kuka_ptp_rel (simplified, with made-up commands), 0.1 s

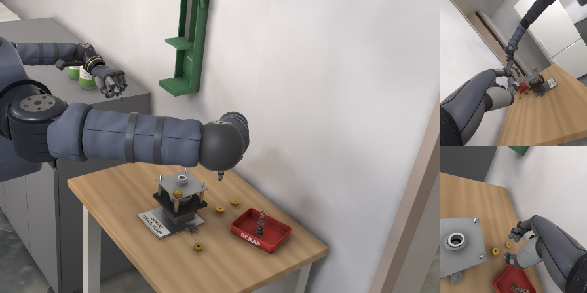R joints 95 47 -114 92 93 -33 0, 595 -181 152, 0 0 -100, 71 70 0, 31, tips 15 24 125, 24 69 125, 6 70 125, -10 40 66, -22 39 59. L joints 40 57 -44 83 142 -72 -88, 501 222 201, 3 -64 -77, -3 77 -64, 0, tips 32 -78 95, 29 -109 121, 6 -40 64, -10 -38 59, -22 -37 55. Torso joints 793. Camera -303 -1082 958, 61 62 -50, 76 -64 12

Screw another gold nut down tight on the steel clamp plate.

R: PTP_REL {A1 -7.24, A2 -1.95, A3 7.49, A4 -6.53, A5 4.41, A6 -4.56, A7 -13.89}
R: GRIP(31.3)
L: PTP_REL {A1 -0.42, A2 -0.29, A3 -0.11, A4 -0.42, A5 -0.11, A6 0.01, A7 -0.67}
SET_torso({t1 5.7})
